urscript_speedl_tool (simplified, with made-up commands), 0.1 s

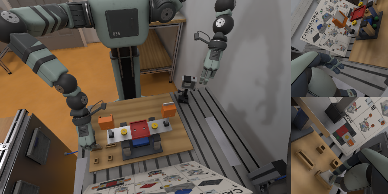R -212 580 248, 1 100 0, 22 0 -97, 0, tips 13 33 104, 14 44 105, 5 36 59, -8 34 52. L 243 410 468, 1 100 0, 33 0 94, 44, tips 13 -11 104, 20 -68 105, 5 -68 105, -8 -34 55. Base. Camera 635, 0 75 66, 100 0 0

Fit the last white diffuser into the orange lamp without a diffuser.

right: speedl(in_tool([0.004, -0.008, -0.013, 0.00, 0.00, 0.00]), a=5)
right: rq_move(254)
right: set_thumb([0.000, 0.000, 0.000])
right: set_index([0.000, 0.000, 0.000])
right: set_middle([0.000, 0.000, -0.015])
right: set_ring([0.000, 0.000, -0.015])
left: speedl(in_tool([0.000, 0.000, 0.000, 0.00, 0.00, 0.00]), a=5)
left: rq_move(114)
left: set_thumb([0.000, 0.000, 0.000])
left: set_index([0.000, 0.000, 0.000])
left: set_middle([0.000, 0.000, 0.000])
left: set_ring([0.000, 0.000, 0.000])
set_base([0.000, 0.000, 0.00])
